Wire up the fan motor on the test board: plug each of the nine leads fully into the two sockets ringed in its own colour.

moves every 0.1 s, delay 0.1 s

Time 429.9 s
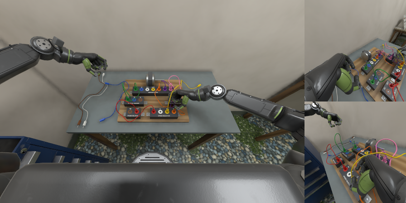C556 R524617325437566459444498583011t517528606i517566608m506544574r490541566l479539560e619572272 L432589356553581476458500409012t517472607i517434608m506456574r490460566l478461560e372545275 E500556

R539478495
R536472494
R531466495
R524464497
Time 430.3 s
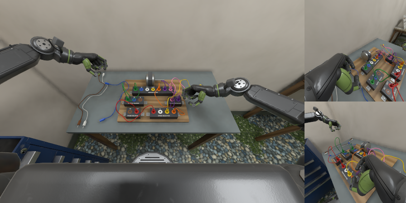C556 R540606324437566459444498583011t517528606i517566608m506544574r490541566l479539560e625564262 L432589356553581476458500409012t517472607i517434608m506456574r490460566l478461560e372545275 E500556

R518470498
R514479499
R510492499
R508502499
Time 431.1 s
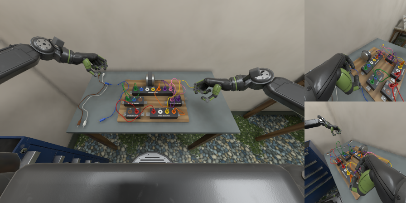C556 R549596324437565458444499583011t517528606i517566608m506544574r490541566l479539560e628558257 L432589356553581476458500409012t517472607i517434608m506456574r490460566l478461560e372545275 E500556

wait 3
L499498499
hold
hold
R499497499
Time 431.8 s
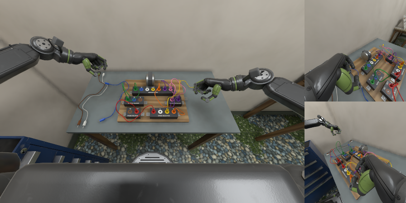C556 R549596324437565458444499583011t517528606i517566608m506544574r490541566l479539560e628558257 L432589356553581476458500409012t517472607i517434608m506456574r490460566l478461560e372545275 E500556

R498495499
R499496499
hold
hold
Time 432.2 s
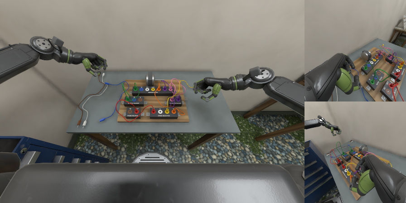C556 R549595324437566458444499583011t517528606i517566608m506544574r490541566l479539560e628558257 L432589356553581476458500409012t517472607i517434608m506456574r490460566l478461560e372545275 E500556

B501499497
B504497488
B507495474
B511492461
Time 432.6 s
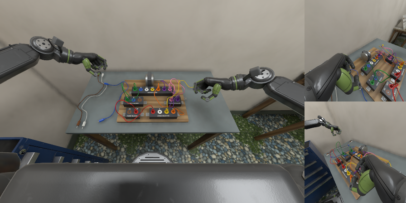C556 R549595324437566458444499583011t517528606i517566608m506544574r490541566l479539560e628558257 L432589356554581476458500409012t517472607i517434608m506456574r490460566l478461560e373545276 E500556

B515489450
B518487441
B519485433
L501499499 B520484429
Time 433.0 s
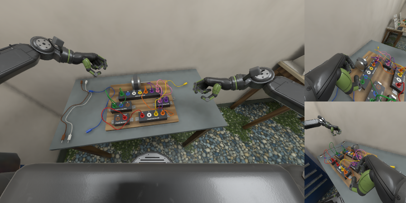C556 R549595324437566458444499583011t517528606i517566608m506544574r490541566l479539560e628558257 L432589357554581476458500409012t517472607i517434608m506456574r490460566l478461560e373545276 E500556

B521483426
B521484427
B520484429
B518485434
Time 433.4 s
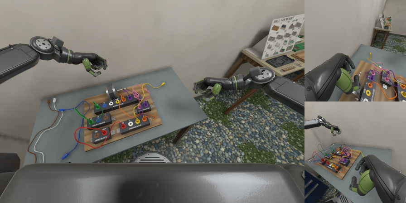C556 R549595323437565458444499583011t517528606i517566608m506544574r490541566l479539560e628558256 L432589356553581475458500409012t517472607i517434608m506456574r490460566l478461560e372545275 E500556

B516487442
B514490453
R499498498 B511492463
R498498499500500500500 B507495475
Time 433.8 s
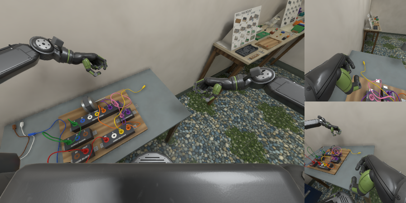C556 R549595323437565458444499583011t517528606i517566608m506544574r490541566l479539560e627558256 L432589356553581475458500409012t517472607i517434608m506456574r490460566l478461560e371545275 E500556

B503498489
hold
hold
hold
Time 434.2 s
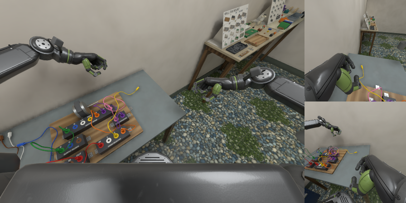C556 R549595323437565458444499583011t517528606i517566608m506544574r490541566l479539560e627558256 L432589356553581475458500409012t517472607i517434608m506456574r490460566l478461560e371545275 E500556

hold
hold
hold
hold
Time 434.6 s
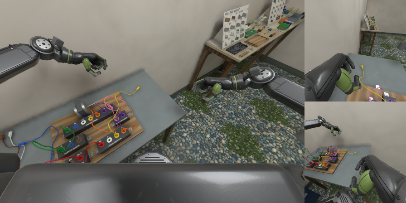C556 R549595324437565458444499583011t517528606i517566608m506544574r490541566l479539560e628558257 L432589356553581476458500409012t517472607i517434608m506456574r490460566l478461560e372545275 E500556

hold
hold
L503499500501502501500
L506499503501505503500
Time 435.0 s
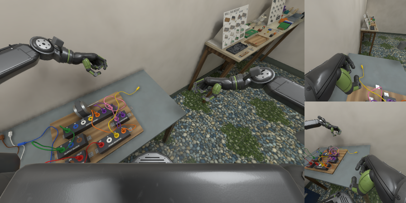C556 R549595324437565458444499583011t517528606i517566608m506544574r490541566l479539560e628558257 L432589356553581476458500409012t517472607i517434608m506456574r490460566l478461560e372545275 E500556

L511499505503509506500
L516498508505512508500
L522498510506516511500
L526498512508520512500
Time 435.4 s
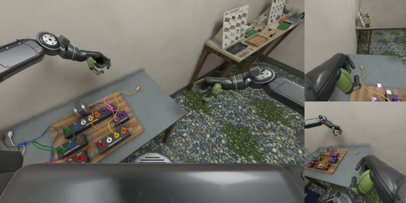C556 R549595324437565458444499583011t517528606i517566608m506544574r490541566l479539560e628558257 L436590359543586473447500415012t517472607i517434608m506456574r490460566l478461560e376544282 E500556

L528498513510522512500
L527500513511522512500
L525502511512522511500e527493524
L522505510513522509500
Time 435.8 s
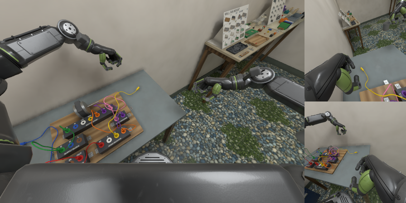C556 R549595324437565458444499583011t517528606i517566608m506544574r490541566l479539560e627558257 L447590365518595475423498436012t517472607i517434608m506456574r490460566l478461560e387542295 E500556

L518511508514522508500
L514517506514522507500
L511522504515522506500
L508526503515522505500
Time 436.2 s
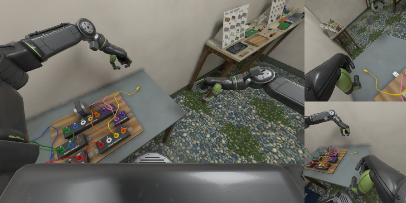C556 R549595324437565458444499583011t517528606i517566608m506544574r490541566l479539560e627558256 L454595370500600492406497466012t517472607i517434608m506456574r490460566l478461560e396543302 E500556

L507528502516522503500e505514505
L506528502516522502500
L506528502516523501500
L506528502516523499500
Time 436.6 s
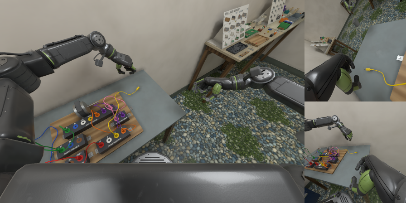C556 R549595323437565458444499583011t517528606i517566608m506544574r490541566l479539560e627558256 L458607372495598517400496498012t517472607i517434608m506456574r490460566l478461560e398549303 E500556

L506529502516523498500
L506528501516522497500
L506528502515522495500
L505528502514522494500e509526499
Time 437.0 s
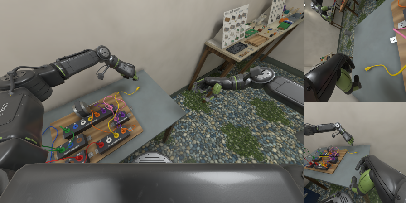C556 R549595323437565458444499583011t517528606i517566608m506544574r490541566l479539560e627558256 L461620374507592539405494531012t517472607i517434608m506456574r490460566l478461560e399560303 E500556

L505528502513520495500e512524500
L504526501511517495500e514522502
L502523500508513496500
L502517500505508497500
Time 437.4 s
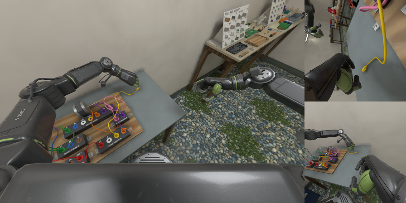C556 R549595324437565458444499583011t517528606i517566608m506544574r490541566l479539560e627558256 L465632376528582550418494557012t517472607i517434608m506456574r490460566l478461560e403571303 E500556

L501511500503504498500
L500507500
hold
L499500499
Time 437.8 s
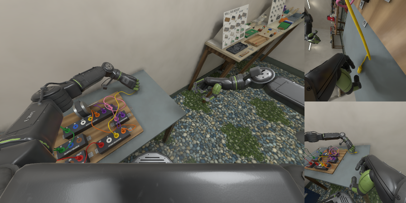C556 R549595323437565458444499583011t517528606i517566608m506544574r490541566l479539560e627558256 L466638376535578552422493563012t517472607i517434608m506456574r490460566l478461560e407575303 E500556

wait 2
L499499498500501500500
L500500497
L502501496500501500500
L502502496500502500500
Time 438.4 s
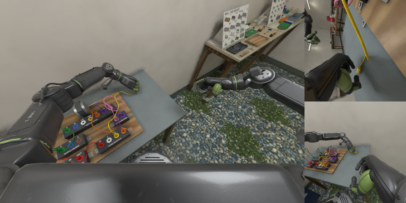C556 R549595324437565458444499583011t517528606i517566608m506544574r490541566l479539560e627558256 L466639376535578552423493563012t517472607i517434608m506456574r490460566l478461560e407576303 E500556

L502502495
L502503496500501500500
L500504498
L499505499
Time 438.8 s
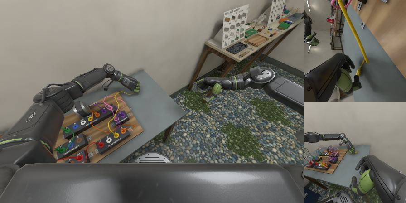C556 R549595324437565458444499583011t517528606i517566608m506544574r490541566l479539560e627558256 L467640375536578551424493565012t517472607i517434608m506456574r490460566l478461560e407576303 E500556

L499505499
L499505498
L499504499
L499504499
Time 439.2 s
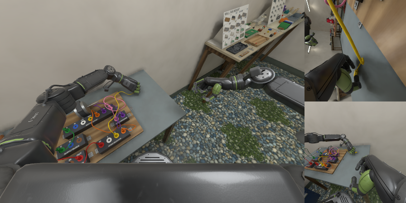C556 R549595324437565458444499583011t517528606i517566608m506544574r490541566l479539560e627558256 L467643374536578551424493565012t517472607i517434608m506456574r490460566l478461560e408578303 E500556

L500504499
L500504499
hold
L499499499
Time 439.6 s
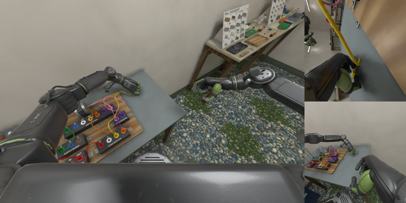C556 R549595324437565458444499583011t517528606i517566608m506544574r490541566l479539560e627558257 L467645374536578551424493565012t517472607i517434607m506456574r490460566l478461560e410579303 E500556

Li500500501
hold
L499499499
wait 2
L500500500t500495500i500505500
L500500501
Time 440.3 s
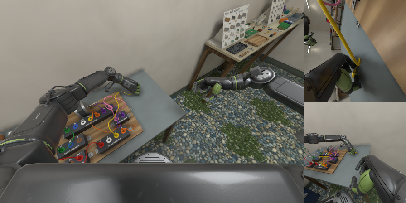C556 R549595324437565458444499583011t517528606i517566608m506544574r490541566l479539560e627558257 L467645374536578551424493565012t517472607i518434608m506456574r490460566l478461560e410579303 E500556

hold
L499500500t500498500i500505500
hold
Lt500498500i500505500
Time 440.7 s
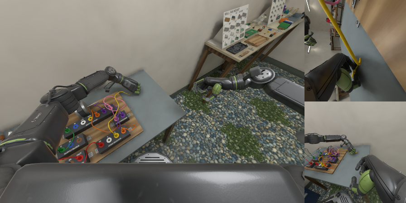C556 R549595324437565458444499583011t517528606i517566608m506544574r490541566l479539560e627558257 L467645375536578551424493565005t517467607i518439608m506456574r490460566l478461560e410579303 E500556

Lt500497500i500505500
Lt500501500i500501500
Lt501492495i502509495m500500498r500500498l500500499
Lt503482488i504517488m500500497r500500497l501500497
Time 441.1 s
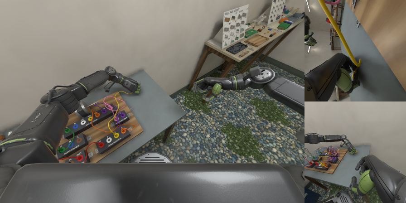C556 R549595324437565458444499583011t517528606i517566608m506544574r490541566l479539560e627558257 L467645375536578551424493565002t517466607i518442608m506456574r490460566l478461560e410579303 E500556

Lt504475483i506523482m500500497
Lm500500497r500500497l501499497
Lt503475482i506524482m500500497r500500497l501500497
Lm500500497l501500498
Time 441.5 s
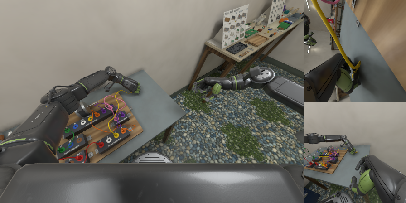C556 R549595324437565458444499583011t517528606i517566608m506544574r490541566l479539560e627558257 L467645375536578551424493565001t519465607i518442607m506456571r490460563l479461557e410579303 E500556

Lt503474481m500500497r500500497l500500498
Lm500500497l500500498
L498498499
L498494500500499500500m500500497r500499498l500499498
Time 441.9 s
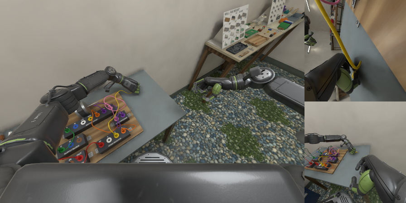C556 R549595324437565458444499583011t517528606i517566608m506544574r490541566l479539560e627558257 L467645375536578551424493565001t519465607i518442608m506456566r490460559l479460553e410579303 E500556

L497486501499498500500t502476481i505523482m500500497r500499498
L497479501499497501500t502479485i505520486r500499498l500499498
L495473500498493502500t501483488i504516489m500499497r500499497l500499498
L493470499496490503500t500488492i502512493
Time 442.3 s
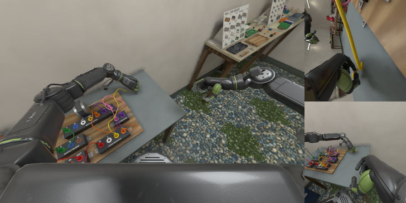C556 R549595323437565458444499583011t517528606i517566608m506544574r490541566l479539560e627558256 L466639376533579551422493562001t519465607i518443608m506456563r490459557l478459551e408576303 E500556

L493468498493486504500m500499499r499499499l500499499
L492468496490482505500r499498500e485473500
L492468495488479505500e487470501
L491468495486477504500t501486492i503514492m500500501l500500501e491470502
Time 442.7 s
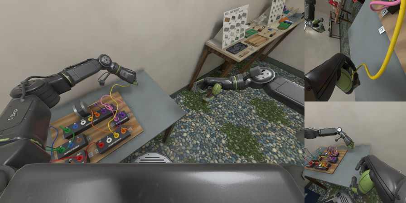C556 R549595323437565458444499583011t517528606i517566608m506544574r490541566l479539560e627558256 L462625375516587547410493543002t518466607i518443608m506455562r490457555l478458550e400567302 E500556

L490469494484476503500t501488492i503512492
L490469494484476502500t501485491i503515490
L488473492484476501500t501487492i503512492
L486477490485476500500t501487493
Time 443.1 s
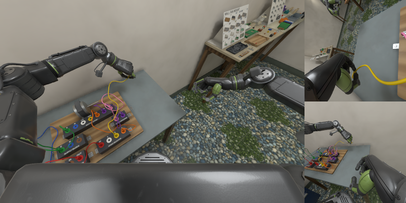C556 R549595324437565458444499583011t517528606i517566608m506544574r490541566l479539560e627558257 L458612372498596528401495509002t518466607i519443608m506455563r490457556l478458551e396555302 E500556

L484482488485475498500
L483485487485475497500
Re500501500 L481487486486475496500e484488487
L481488485487475494500e482490484
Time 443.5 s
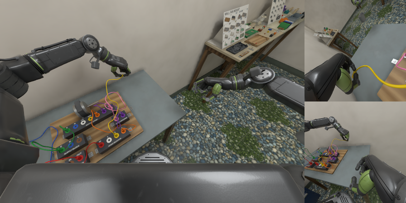C556 R549595324437565458444499583011t517528606i517566608m506544574r490541566l479539560e627558257 L451605366495600504404496473002t518466607i518443608m506455563r490457556l478458551e391548298 E500556

L480489485488475493500e481494482
L480490485488475492500e481494480
L480491484489475491500
L481492484490475490500
